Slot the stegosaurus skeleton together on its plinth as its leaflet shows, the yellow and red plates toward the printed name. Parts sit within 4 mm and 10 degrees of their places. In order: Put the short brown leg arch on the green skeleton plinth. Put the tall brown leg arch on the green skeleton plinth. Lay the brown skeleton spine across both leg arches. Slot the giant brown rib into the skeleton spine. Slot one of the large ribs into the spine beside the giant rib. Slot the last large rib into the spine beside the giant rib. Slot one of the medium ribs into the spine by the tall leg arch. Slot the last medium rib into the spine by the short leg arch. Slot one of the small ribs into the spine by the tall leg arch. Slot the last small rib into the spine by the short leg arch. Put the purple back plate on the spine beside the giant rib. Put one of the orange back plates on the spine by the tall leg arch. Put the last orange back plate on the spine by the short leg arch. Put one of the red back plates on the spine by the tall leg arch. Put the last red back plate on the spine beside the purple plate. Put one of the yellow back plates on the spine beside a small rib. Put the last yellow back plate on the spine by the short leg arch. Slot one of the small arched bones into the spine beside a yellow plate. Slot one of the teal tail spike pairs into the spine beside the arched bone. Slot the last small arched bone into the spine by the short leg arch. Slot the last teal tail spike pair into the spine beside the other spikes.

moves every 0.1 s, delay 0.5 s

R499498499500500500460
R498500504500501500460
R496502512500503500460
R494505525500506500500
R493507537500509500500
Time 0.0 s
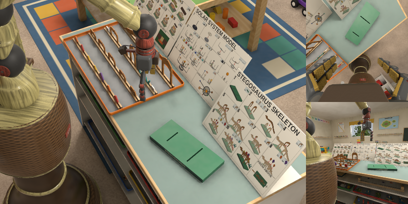C547 R492786529500600500484500401132e405659534

R491510546501511500460
R491511551501511499460
R490511552501512499460
R490511553501512500460
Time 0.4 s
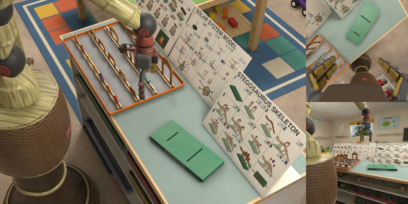C547 R491788536500600499478499402124e405659536

R490511553501513500460
R491512553501513500460
R490512552501512500460
R490512553502512500460
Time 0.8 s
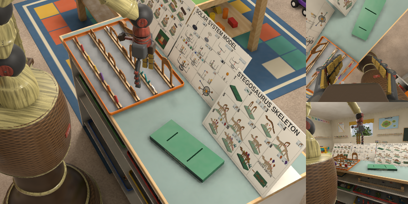C547 R488792555501600499464499407093e405660543

R490511553502513499500
R490512553501513500500
R490512553501512500500
R491512553502512500500
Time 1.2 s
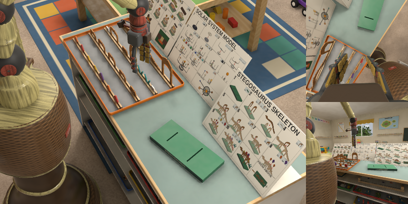C547 R484798578500600499447499415056e408662551

R491511553502513499500
R491511552501513499500
R490511552501513500500
R490512553501512500500
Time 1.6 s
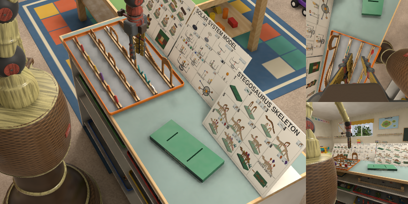C547 R480803600500600499432499426026e411666562

R492514547502511500500
R493517537502509500500
R496518523501506500500
R498516511501503499500
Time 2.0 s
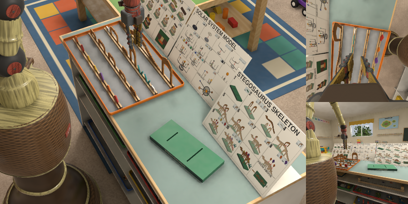C547 R476809623500600499420500440026e414672574

R499512503
R499508499
R499503499501500500500
R499500500
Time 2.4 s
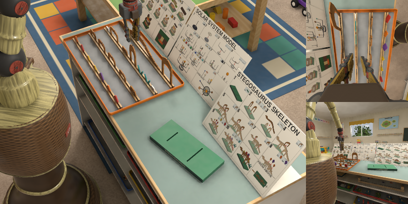C547 R474816639500600499413499451026e416678585

hold
hold
hold
hold
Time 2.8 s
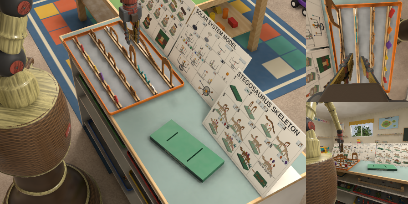C547 R473821640500600500412500452026e418681586

hold
R498496498
hold
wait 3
R499498499
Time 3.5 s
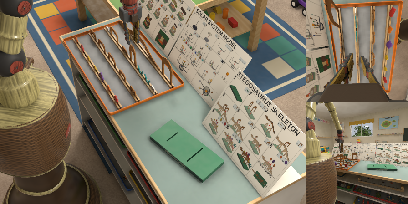C547 R473821640500600500412500452026e418681586

hold
hold
hold
hold
hold
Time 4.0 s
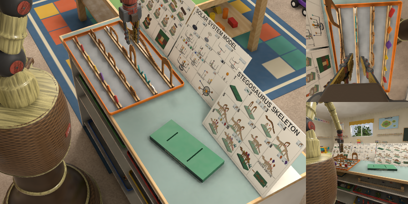C547 R473820640500600500412500452026e418680586

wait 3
R499502499
R498506499
R498511499
R499514500501500500500
R499516499
R499515499
R498512499
R498509499
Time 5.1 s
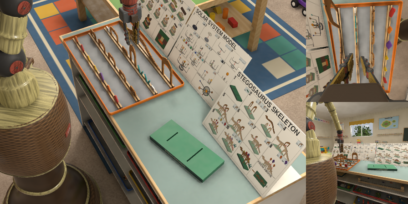C547 R473823640500600500412500452026e419682587

R498507499
R499505499
hold
hold
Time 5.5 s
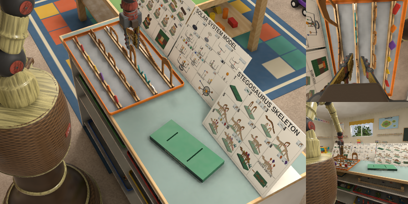C547 R473830640500600500412500452026e421685589

R499498499500500500475
R499498499
hold
hold
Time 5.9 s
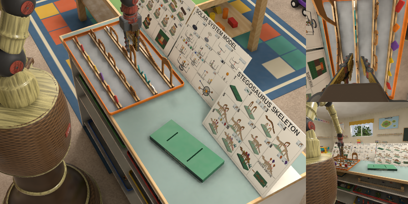C547 R473833640500600501412500452026e422687590

hold
hold
hold
hold
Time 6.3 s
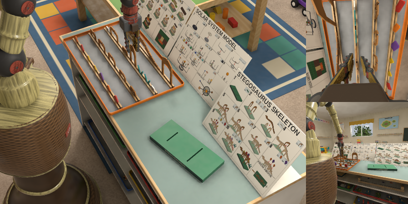C547 R473833640500600500412500452018e422687590

hold
hold
R499490499
R499480499
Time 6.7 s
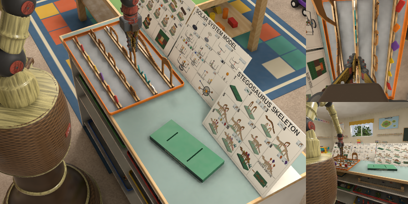C547 R473833640500600500412500452005e422687590

R499466499
R499458498
R501460494500502500500
R503469488500504500500
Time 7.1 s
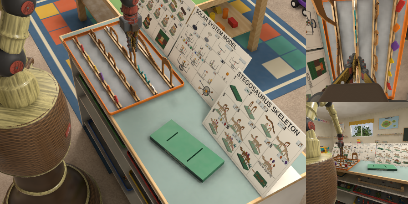C547 R473831640500600501412500452005e422686590

R509481476499508501500
R513491464499512501500
R516498453500514500500
R518499449500516499500
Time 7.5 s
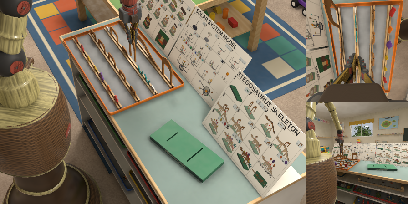C547 R473817639501600501412501453004e416678584

R518499447499517499500
R518499448499517499500
R517500448499517500500
R518499448499517500500
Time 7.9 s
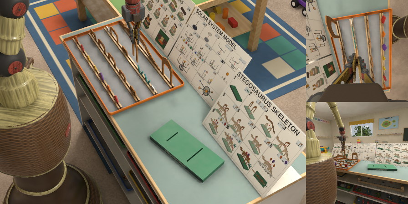C547 R479813626500600501405500468005e417675576

R518500448499517500500
R518500448499516499500
R518500448499516499500
R519499448499517499500
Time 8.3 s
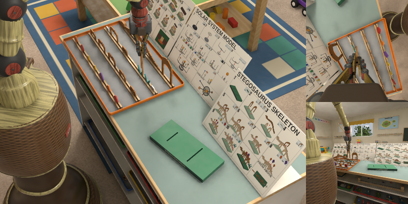C547 R487813604500600501400500492005e420673566

R519500448499517499500
R519500447499517499500
R519500447499517500500
R519499448499517500500
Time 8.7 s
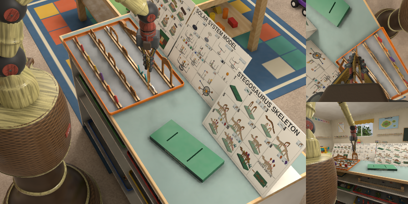C547 R495814582500600501401500516005e424673556

R519500448498517499500
R518500448498517499500
R518500449499516500500
R517500451499516500500
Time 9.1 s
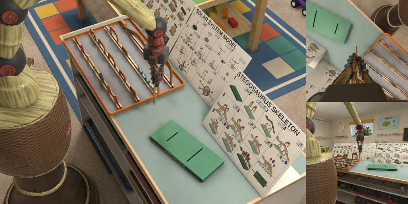C547 R504815560500600501408500540005e428674547

R514506460499513499500
R510510471499509499500
R505513484499505499500
R502513493
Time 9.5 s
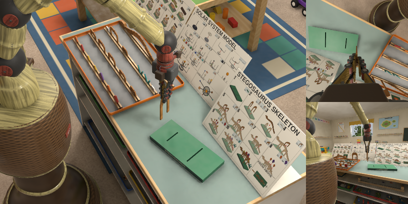C547 R512815539500600500421500561005e433677537

R500510497500501500500
R499506498500501500500
R499502499
hold
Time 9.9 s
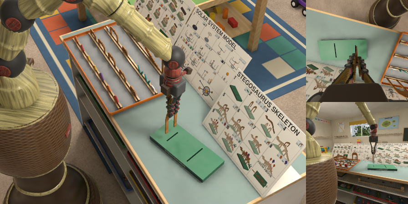C547 R517819526500600500431500572005e438681532

hold
hold
hold
hold
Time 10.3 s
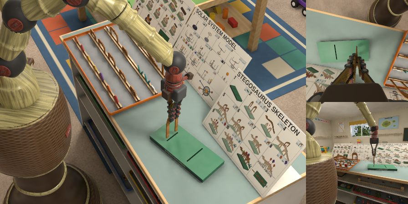C547 R518823525500600499432501573004e440683531

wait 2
R498506500502500497500
R497513500505500496500
R496513499504500497500
R499505499502500498500
R500501499
R501500498
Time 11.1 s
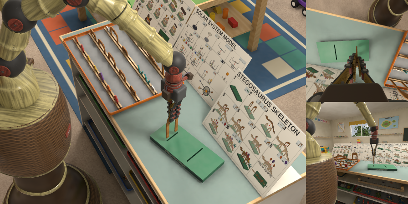C547 R518824526502600500432501573005e440683531

R501500497
R502500496
R501500496
R500500496
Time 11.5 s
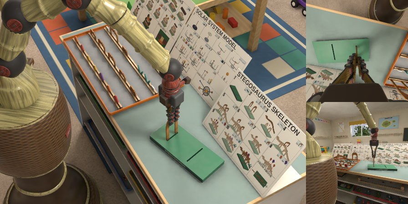C547 R517828525504600504432500573005e440684529

R498501496
R496501498
R496502500498500500500
R497503502497500502500
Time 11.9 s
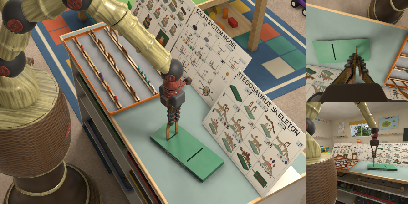C547 R518828524504600505432499573005e441685529

R499504503497499503500
R500505503497499503500
R499505502
hold
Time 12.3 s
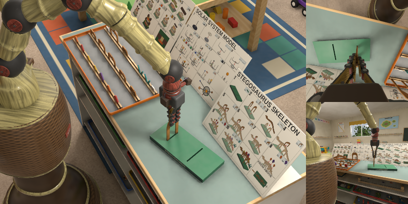C547 R518828524505600504432500573005e441685529

hold
hold
R498501499
R498497499
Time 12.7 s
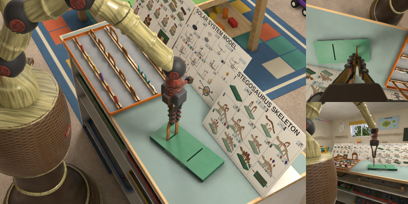C547 R519828526501600500431500573005e443686531

R498494499
R498492499
hold
hold
hold
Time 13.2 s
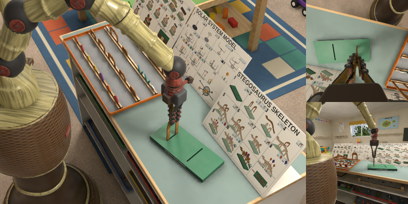C547 R518828526501600500431500573005e443686531

hold
hold
hold
hold
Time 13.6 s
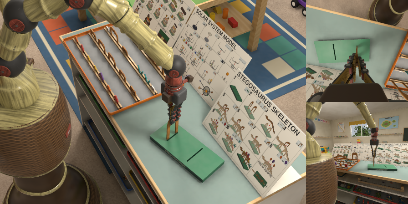C547 R518826526501600500431500573005e442685531

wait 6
R498499498502501497500
R498500496503501495500
R498501496502501496500
R498501498
R498501501
R497501502
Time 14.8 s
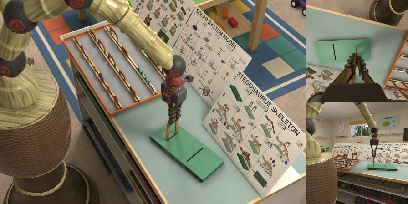C547 R518827526502600501432501573005e441685530

R496499502
R495499502
R496499501
R496500501
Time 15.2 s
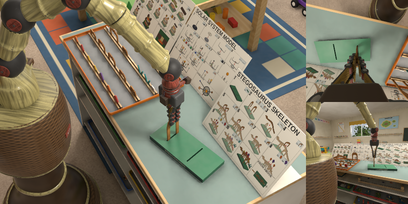C547 R518828525506600503432502574005e440684530

R496500498
R497500496
R499501496500500502500
R502501498498500502500
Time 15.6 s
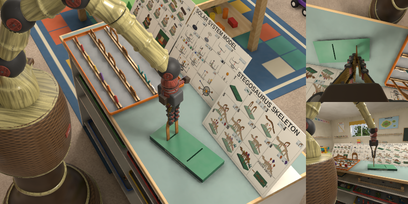C547 R517828526506600503432502573005e440684530

R503503501497500503500
R503504502497500503500
hold
hold
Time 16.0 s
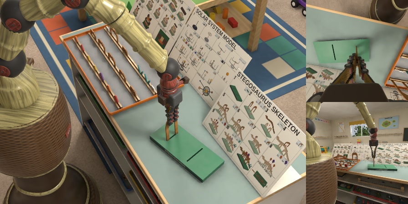C547 R517828525506600503432502573005e440684530

R499498499
hold
hold
R499502500
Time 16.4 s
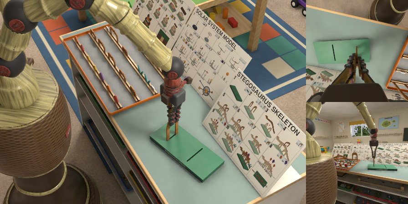C547 R518830526502600499432502573005e443686531

R499505500
R499507500
R499505499
hold
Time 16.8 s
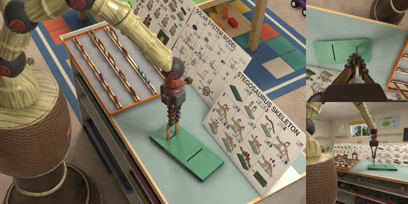C547 R518830526502600500432502573005e443686531

hold
hold
R499498499500500500512
hold
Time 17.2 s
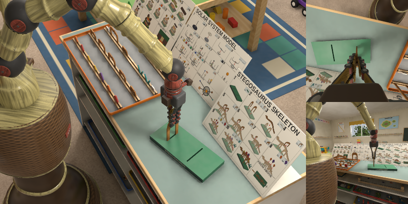C547 R518832526502600499432502573005e444688531

hold
hold
hold
hold
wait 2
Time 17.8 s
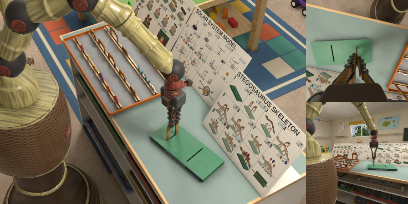C547 R518832526502600499432502573008e444688531

hold
R499490500
R499480500
R499467501
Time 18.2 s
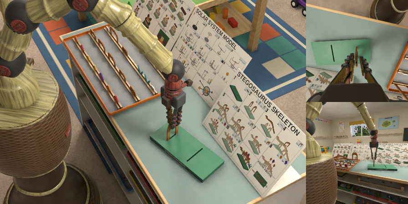C547 R518832526502600499432502573018e444688531

R498463503500498500507
R499468510500495500500
R498480519500491500500
R498490530500487501500
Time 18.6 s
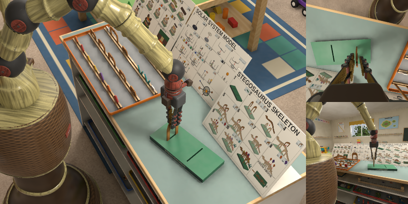C547 R518829526502600499432502573018e442686531

R498494538500483501500
R498496543501481500500
R497496544501480500500
R496497544501480500500
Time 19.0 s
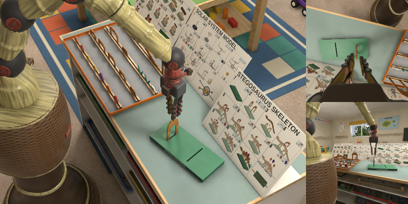C547 R518817529503600499428502570018e436680534

R497497544501481501500
R497497544501481501500
R497497544501480500500
R497497544501480500500
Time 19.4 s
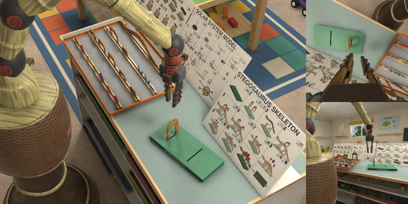C547 R517816546502600500413502550025e436679542

R497496544501481500500
R497497544500481500500
R496497544500480500500
R496497544501480501500
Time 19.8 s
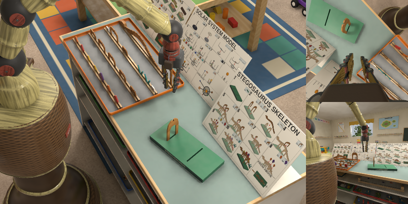C547 R516815567501600500402501519025e435680551

R497496544501481501500
R497497543501481500500
R498498541501482500500
R497502533500485500500
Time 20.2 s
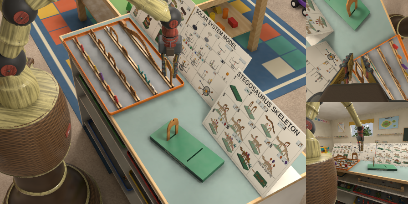C547 R515814584501600500400501494025e435681560

R498507524500489500500
R498512514501493500500
R498513506
R498511501501499500500
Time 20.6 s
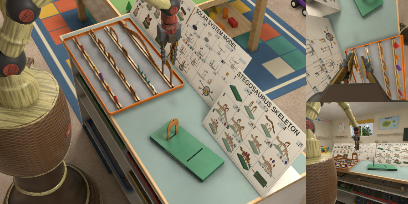C547 R514814603500600500406500466025e436684569

R499506500
hold
hold
hold
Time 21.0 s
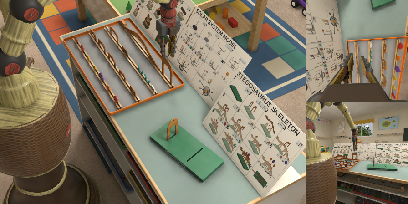C547 R514819612499600500412499453025e438688573

hold
hold
hold
hold
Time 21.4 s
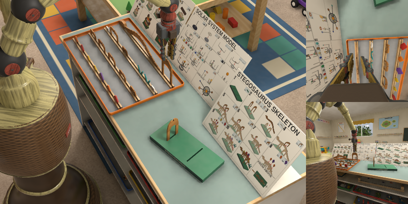C547 R514821613499600500412500453025e439689573

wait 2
R498502500
R499506500
R499510500
R499512500500500499500
R498513500
R498511499
R499507499
